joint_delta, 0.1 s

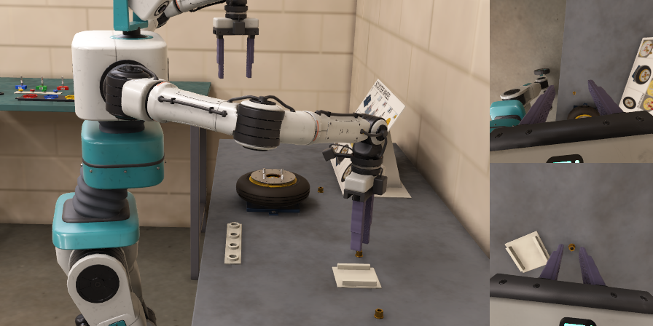R joints 85 47 -96 75 89 -80 -110, 546 -332 887, 0 0 -100, 67 74 0, 36. L joints 135 64 -109 105 -66 106 -45, 390 336 1151, 0 0 -100, 100 6 0, 76. Torso joints 390. Base. Camera -3 -1583 1486, 21 93 -30, 98 -21 2

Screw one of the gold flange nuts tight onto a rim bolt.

R490495500491497509507500 L500499500499500500500500 B500500500
